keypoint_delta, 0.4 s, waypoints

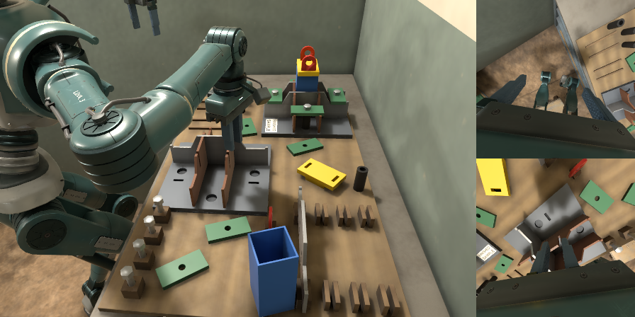R -32 404 604, 0 100 0, -50 0 -86, 24. L -302 283 1076, 0 100 0, 68 0 -73, 110. Base. Camera 549, -3 60 80, 100 5 0

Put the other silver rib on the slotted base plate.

R566500392519500477483500517 L500500500 B500500500
